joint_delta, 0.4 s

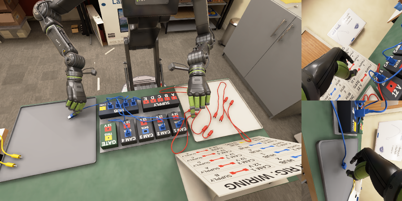R joints -6 63 -21 109 2 -41 10, 455 -436 43, 36 -60 -72, 86 52 0, 13, tips 15 27 125, 15 66 125, 6 43 74, -10 41 66, -21 39 60. L joints 30 15 -36 95 -4 -40 19, 626 54 166, 66 -4 -75, -67 41 -61, 12, tips 15 -27 124, 15 -66 125, 6 -43 74, -10 -41 66, -21 -39 59. Torso joints 431. Base. Camera 847 -177 625, -54 15 -82, 20 98 5

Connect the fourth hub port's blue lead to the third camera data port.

R480438502468377517503501t500500500i500500500m500500500r500500500l500500500 L500500500499500500500501t500500500i500500500m500500500r500500499l501501499 B500500500
